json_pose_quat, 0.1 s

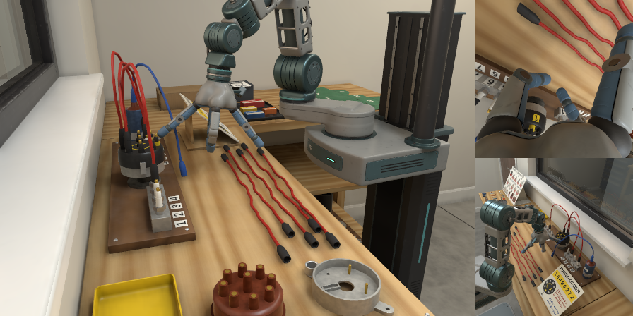R 490 28 949, 18 6 -98, 25 96 11, 22, tips 0 -21 157, 124 0 138, 0 20 157, -124 0 138. Base. Camera 755 963 1283, -32 -88 -36, -94 34 -2
{"arm": {"position": [0.490, 0.028, 0.949], "rotation": [0.087, 0.129, 0.987, 0.042], "gripper": 0.022, "thumb": [0.000, -0.021, 0.157], "index": [0.124, 0.000, 0.138], "middle": [0.000, 0.020, 0.157], "ring": [-0.124, 0.000, 0.138]}, "base": [0.000, 0.000, 0.000]}

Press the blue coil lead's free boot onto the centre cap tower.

{"arm": {"position": [0.512, 0.006, 0.932], "rotation": [0.088, 0.136, 0.986, 0.038], "gripper": 0.024, "index": [0.125, 0.000, 0.138], "middle": [0.000, 0.022, 0.157], "ring": [-0.124, 0.000, 0.137]}}
